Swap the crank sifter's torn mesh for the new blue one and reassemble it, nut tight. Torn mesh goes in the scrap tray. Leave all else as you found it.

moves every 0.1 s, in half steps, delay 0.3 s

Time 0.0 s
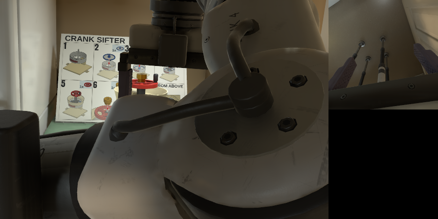C513 R503534375500600500599500488110e515514294

hold
R500494500
R500480500e500482500
R500464500e500464500
R500454500e500454500
R500456500e500456500
R500464500e499462498
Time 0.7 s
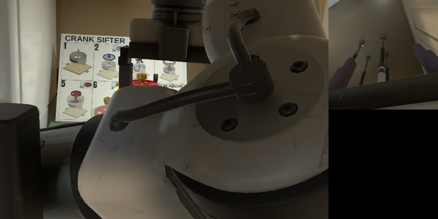C513 R504531375500600499599500488110e515512294

R500480500e501476497
hold
hold
hold
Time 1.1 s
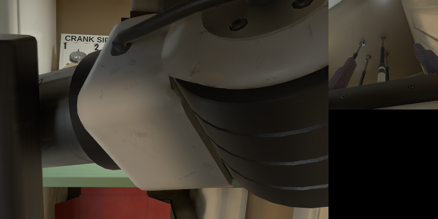C513 R504523375500600500599500488110e515503294

hold
hold
Re508514507
Re516528514
hold
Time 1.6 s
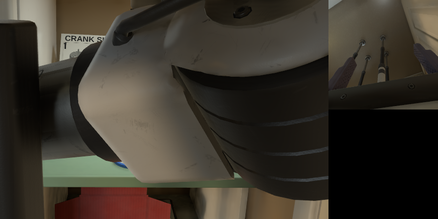C513 R504523375500600500599500488110e515502294

hold
hold
B501500500
B507502498
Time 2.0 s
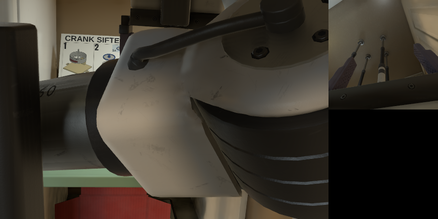C513 R504522375500600500599500488110e517505296

B520505494
B534509489
B547511486
B555513484
B560514482
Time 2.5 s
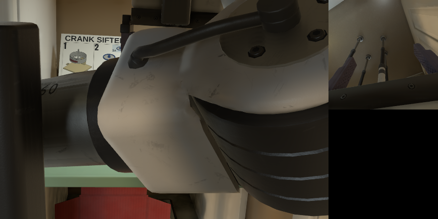C513 R504522377500600500599500488110e516505299

B560515482
B557514483
B549512485
B539509488
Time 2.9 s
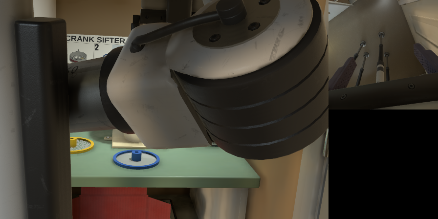C513 R506522397500600500599500483110e515505317

B525506492
B511503496
hold
hold
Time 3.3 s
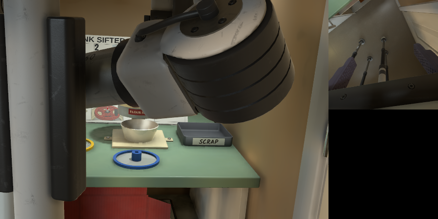C513 R509523416500600499598500479110e514505335

hold
hold
hold
hold
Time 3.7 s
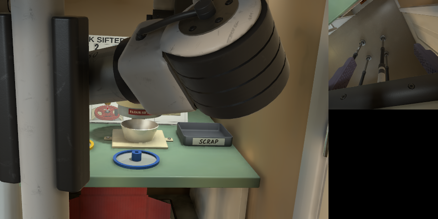C513 R509522417500600500598500478110e514505338

R494502521500532500460e484456499
R490504543500568500460e477424507
R485504556500592500460e486426527
R484504563500602500460e507452546
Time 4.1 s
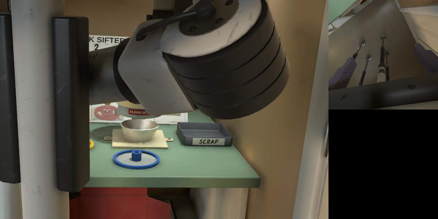C513 R509522418500600500598500478110e514505338

R484506568502606499460e523476560
R482506569502608499465e531492565
R482506569503610501500e531498569
R482506569501610502500e528498571
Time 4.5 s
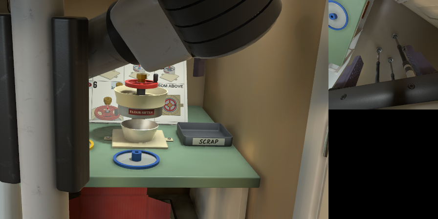C513 R506523428500600499568499427074e512492343

R484506568500608500500e526500572
R481506567500608500500e525506575
R481506567502610499500e516498570
R484506568502610499500e514502571
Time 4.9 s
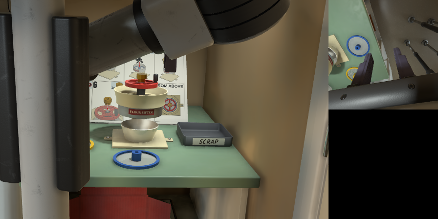C513 R503525443500600500496500400039e518490357

R484506568500610500500e511502573
R482506569501608502500e509506573
R481506567502608499500e501494566
R483506566502610499500e498492565
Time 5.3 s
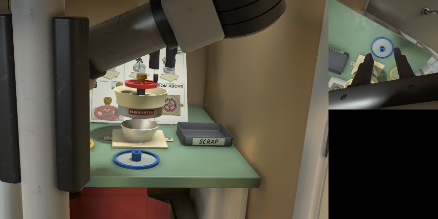C513 R499526457500600499426500433039e522490373

R483506566500610500500e489478559
R484506568500608500500e489486563
R482504569502608499500e487490564
R481506567502610499500e490502567
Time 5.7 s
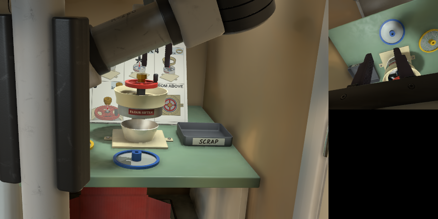C513 R496527471500600500400500506039e523489388

R483506566502610499500e490508567
R484506568500608500500e486506567
R484506568500608500500e480504565
R483506566502608499500e480504563
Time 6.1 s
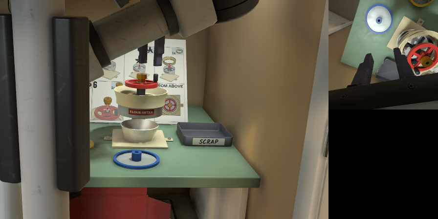C513 R492528486500600500434500575039e520487402

R483506566502610499500e473494558
R483506566501606502500e467486556
R484504559501592502500e476504552
R488504544502574499500e484512541
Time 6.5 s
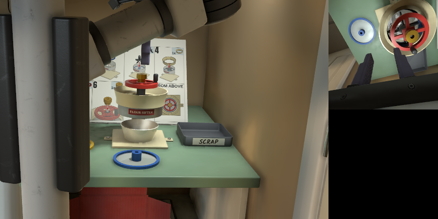C513 R488530500500600500507500600039e516488416

R494504525502544499500
hold
hold
hold
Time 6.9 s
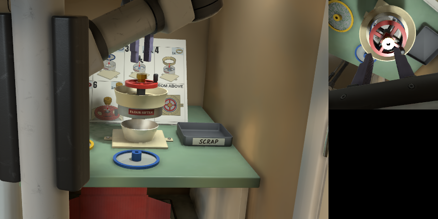C513 R485531512500600500568500574039e511488427

R501514502500508500500
R503528505500518500500
R505538506498524501500
R504540505498524501500
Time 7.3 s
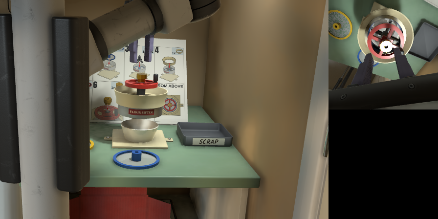C513 R485531513500600500573500569039e511488428

R502538504500516500500
R501536502
R500522500
R502508499
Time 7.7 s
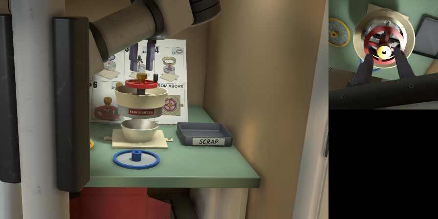C513 R486538514500600500582500557039e511490429

hold
R500500500500500500461
hold
hold
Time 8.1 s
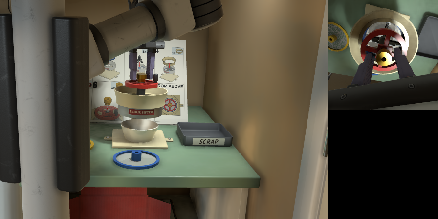C513 R486543515500600500584500555039e512492429

hold
hold
hold
hold
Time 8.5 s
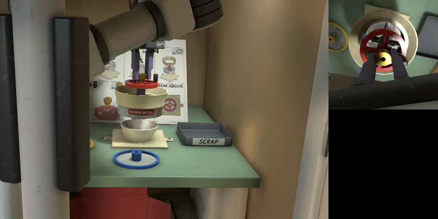C513 R486543515500600500584500554027e512492429

hold
R497500499500454500500
R497500499500406500500
R497498499500384500500
R497498499500382500500
R497498499500384500500
R497500499500384500500
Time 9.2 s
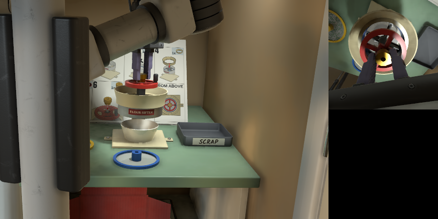C513 R486543515500600500563500578027e513494429

R497500499500384500500e506528508
R497498499499382498500
R497498499499382498500
R497500499500384500500
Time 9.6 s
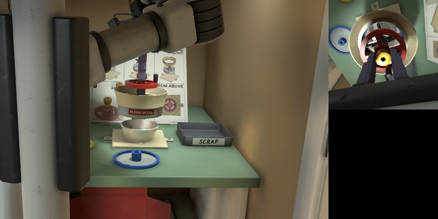C513 R486543515500600500485500599027e514499430

R497500499500384500500
R497498499500382500500e498496501
R497498499499382498500
R497498499499384498500
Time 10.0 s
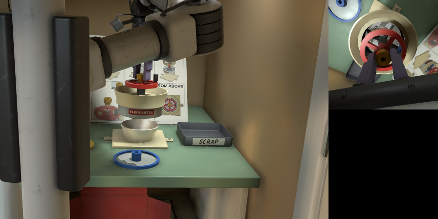C513 R486542515500600500416500555027e515503431

R497498499500384500500
R497498499500384500500e499492498
R497498499499384498500
R497498499500384500500
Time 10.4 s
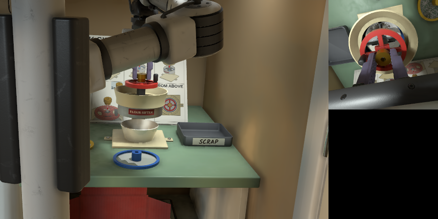C513 R486542515500600500403500475027e515504431

R497498499500382500500
R497498499500382500500e498488496
R497498499500382500500
R499498498500384500500
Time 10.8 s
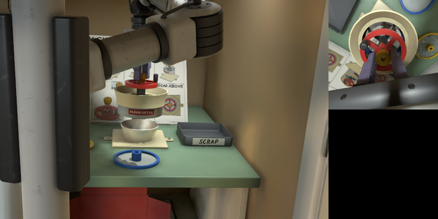C513 R486542515500600500453500412027e515504432

R497498499500384500500
R497498499499384498500e497488499
R497498499499384498500
R497498499500384500500
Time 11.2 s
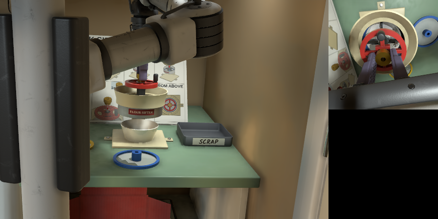C513 R486542515500600500535500406027e515504431

R497498499498384501500
R497498499499392498510
R497498499500430500500
hold
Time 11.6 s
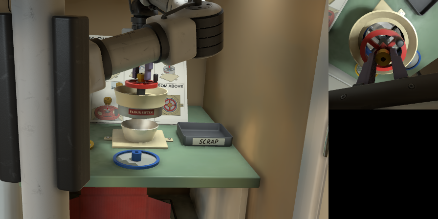C513 R486542515500600500593500463027e515505431

hold
hold
R500500500
hold
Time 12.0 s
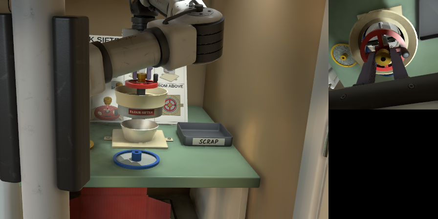C513 R486542515500600500599500514027e515507432

hold
hold
R500500500500546500500
R500500500500592500500e497480495
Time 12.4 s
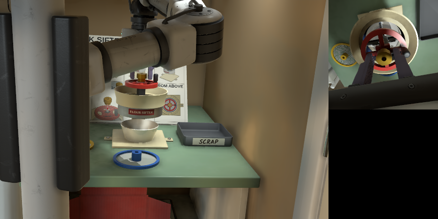C513 R486542515500600500599500514037e515507432

R500500500500612500500
R500500500500614500500
R500500500500614500500
R502500499500614500500
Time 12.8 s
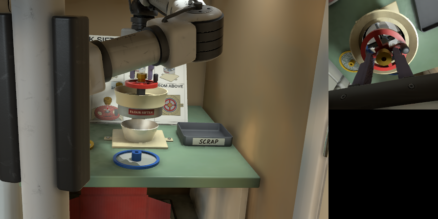C513 R486542515500600500598500482037e515505432

R502498499500614500500
R500500500500614500500
R500500500500614500500
R500500500500614500500
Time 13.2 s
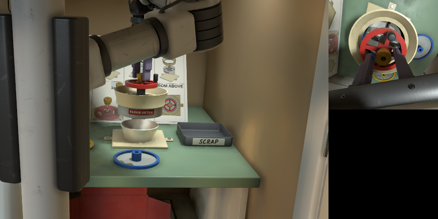C513 R486542515500600500554500416037e514501431

R500498500503614501500
R500500500502614499500
R500500500500614500500e496484495
R500500500500614500500e498496501
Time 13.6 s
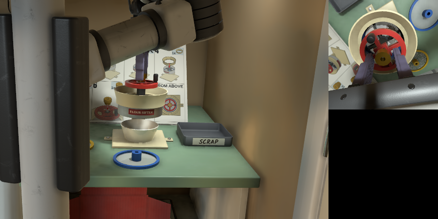C513 R486542515500600499474499403037e513496430

R500500500500614500500
R500500500500612500500e502504499
R498498501502612499500
R500500500502614499500e499498498
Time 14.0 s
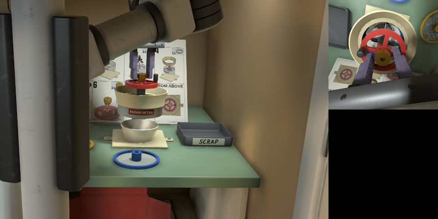C513 R486542515500600500411500454037e512493429

R500500500500614500500e502506499
R500500500501614502500
R500500500501614502500e502502499
R500500500500614500500e503506501
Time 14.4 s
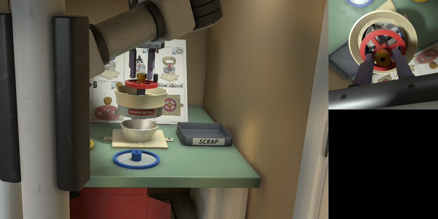C513 R486542515501600500406500534037e512492429

R500502500500614500500
R500500500500614500500e501502502
R500500500500614500500
R500500500500614500500e496492500
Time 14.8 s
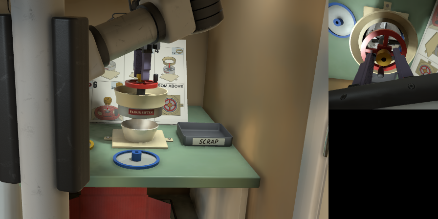C513 R486542514500600500462500592037e513494429

R500500500500614500500
R500500500500606500500
R500498500500568500500
R500500500500526500500
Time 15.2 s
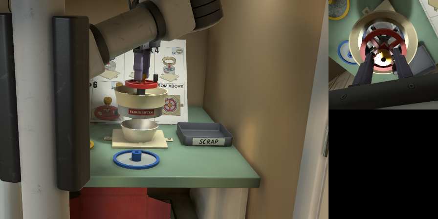C513 R486542515500600500542500591037e512492429

hold
R500500500500500500463
hold
hold
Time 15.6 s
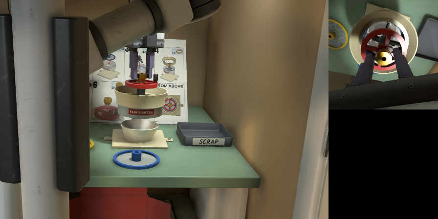C513 R486542515500600500581500558037e511489428

hold
hold
hold
hold
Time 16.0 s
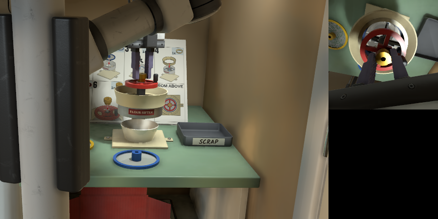C513 R486542515500600500581500558027e511489428

hold
R499500498500454500500
R499500498500406500500
R497500499498386501500
R497500499498384501500
R497500499500384500500
R497500499500384500500
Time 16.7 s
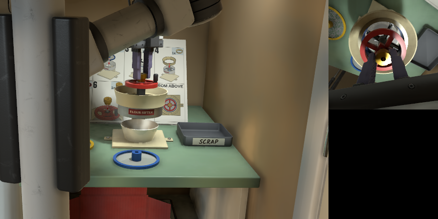C513 R486542515500600500559500581027e512491428

R497500499498382501500e508530507
R497500499498382501500
R497500499500384500500
R497500499500384500500
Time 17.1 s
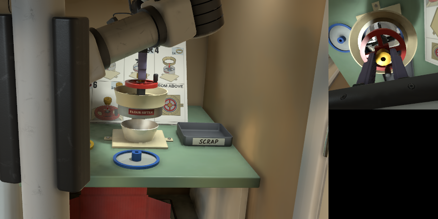C513 R486542515500600500481500598027e513496429

R497500499499382498500
R497500499499382498500
R497500499499384498500
R497500499499384498500e500502500
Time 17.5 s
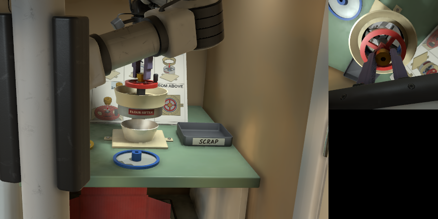C513 R486542515500600500414500551027e515501431

R499500498499384498500
R497500499499384498500
R497500499499382498500
R497500499500382500500e498488496
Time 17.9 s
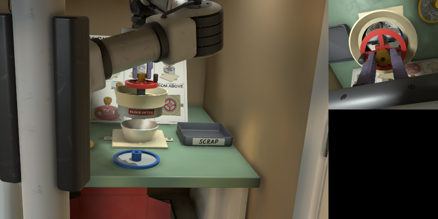C513 R486542515500600500404500471027e515503431

R497500499500384500500
R497500499500384500500
R497500499500384500500
R497500499500382500500e499490498
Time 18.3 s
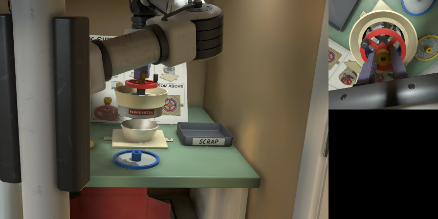C513 R486542515500600500458500409027e515504431

R497500499500382500500
R497500499500384500500
R497500499499384498500
R497500499499384498500e496486497
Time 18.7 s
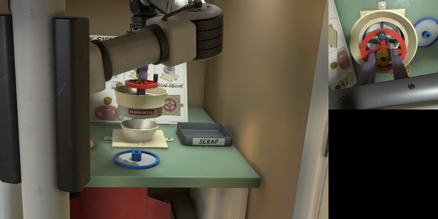C513 R486542515500600500539500408027e515504431

R497500499499384498500
R497500499499392498510
R497500499499430498500
R497500499500472500500
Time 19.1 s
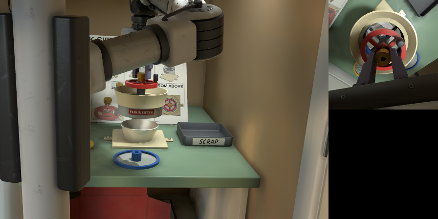C513 R486542515500600500594500467027e515504431

hold
hold
R502500499499500498500
hold
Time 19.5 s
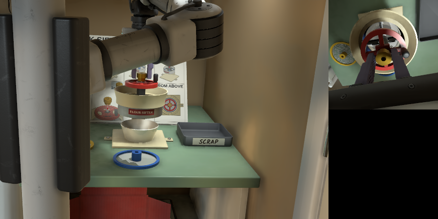C513 R486542515500600500598500518036e515505432

hold
R501500502500546500500
R501500502500592500500
R500500500500612500500e497476493
